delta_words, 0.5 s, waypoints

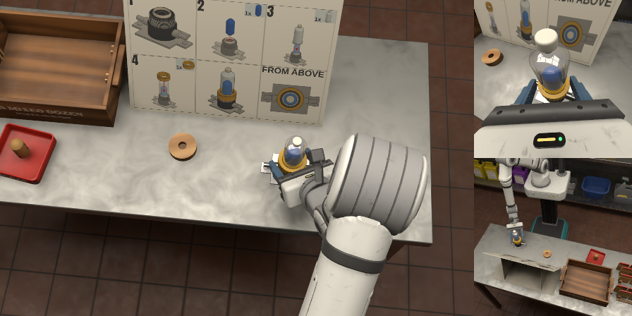R 116 1138 451, -28 62 73, 93 0 36, 68. Camera 1192, 0 93 37, 100 0 0

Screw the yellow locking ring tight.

R right 1 up 1 away 1 ccw 44 tipleft 1
